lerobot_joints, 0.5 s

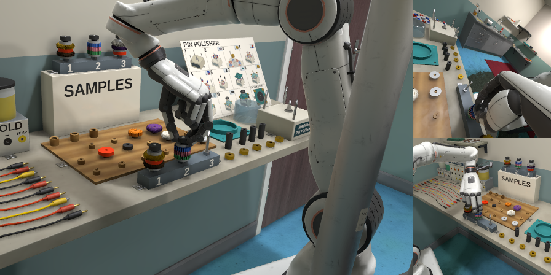R joints -27 13 93 -70 134 99, 479 111 95, 1 -1 -100, -50 -86 1, 15, tips 18 46 176, 34 80 177, 8 85 179, -14 61 79, -31 59 72. Torso joints 394. Base. Camera -360 558 463, 80 -49 -36, -49 -87 10
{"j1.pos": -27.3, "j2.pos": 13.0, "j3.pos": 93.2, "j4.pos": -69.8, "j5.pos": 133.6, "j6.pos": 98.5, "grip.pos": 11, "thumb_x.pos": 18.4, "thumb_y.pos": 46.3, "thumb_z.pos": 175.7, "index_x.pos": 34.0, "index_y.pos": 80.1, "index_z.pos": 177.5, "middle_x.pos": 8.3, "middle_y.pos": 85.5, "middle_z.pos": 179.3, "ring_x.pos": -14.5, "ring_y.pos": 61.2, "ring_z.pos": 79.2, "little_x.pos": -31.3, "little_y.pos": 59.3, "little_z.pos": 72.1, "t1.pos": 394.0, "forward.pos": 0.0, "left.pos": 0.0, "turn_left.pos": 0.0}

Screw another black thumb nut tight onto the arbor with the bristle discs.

{"j1.pos": -13.4, "j2.pos": 20.1, "j3.pos": 83.5, "j4.pos": -50.8, "j5.pos": 147.6, "j6.pos": 134.7, "grip.pos": 0, "thumb_x.pos": 28.5, "thumb_y.pos": 79.3, "thumb_z.pos": 163.6, "index_x.pos": 30.6, "index_y.pos": 66.6, "index_z.pos": 172.5, "middle_x.pos": 7.2, "middle_y.pos": 60.1, "middle_z.pos": 166.0, "ring_x.pos": -14.4, "ring_y.pos": 61.0, "ring_z.pos": 79.2, "little_x.pos": -30.7, "little_y.pos": 59.2, "little_z.pos": 72.1, "t1.pos": 394.1, "forward.pos": 0.0, "left.pos": 0.0, "turn_left.pos": 0.0}
